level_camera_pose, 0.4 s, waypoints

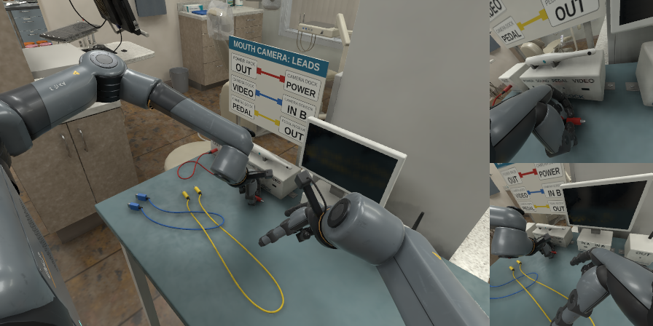R 86 436 384, -65 73 22, 58 28 77, 71, tips 17 -13 122, 29 105 124, 6 44 75, -13 40 67. L 50 584 622, 25 96 -8, -10 -6 -99, 0, tips 15 -35 106, 25 -55 108, 6 -44 66, -13 -41 59. Base. Camera 586, 2 59 81, 100 -3 0
R522609346435573522558528577071t500500500i500500500m500500500r500500500 L513646405525596492490494401000t500500500i500500500m500500500r500500500 B500500500

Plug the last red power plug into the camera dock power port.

R521609346435573523558528577071m500499500 L509635407526596494501494400000t503495498i499505497m500499497r500499498
